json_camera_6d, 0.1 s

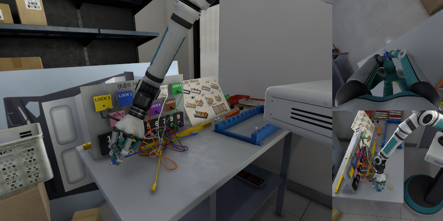R -160 158 554, -39 91 -12, 66 37 65, 25, tips 0 17 121, 12 0 146, -15 -21 75, 13 -15 97, -11 0 145. Base. Camera 386, -7 -96 -27
{"arm": {"position": [-0.160, 0.158, 0.554], "rotation": [-0.637, -0.178, 0.750, 0.664, 0.366, 0.652], "gripper": 0.025, "thumb": [0.000, 0.017, 0.121], "index": [0.012, 0.000, 0.146], "middle": [-0.015, -0.021, 0.075], "ring": [0.013, -0.015, 0.097], "little": [-0.011, 0.000, 0.145]}, "base": [0.000, 0.000, 0.000]}

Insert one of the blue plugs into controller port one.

{"arm": {"position": [-0.188, 0.168, 0.572], "rotation": [-0.447, -0.218, 0.868, 0.749, 0.439, 0.496], "gripper": 0.032, "thumb": [0.000, 0.028, 0.102], "index": [-0.005, 0.001, 0.136], "middle": [-0.013, -0.018, 0.090], "ring": [0.012, -0.017, 0.093], "little": [0.005, 0.002, 0.136]}, "base": [0.000, 0.000, 0.000]}
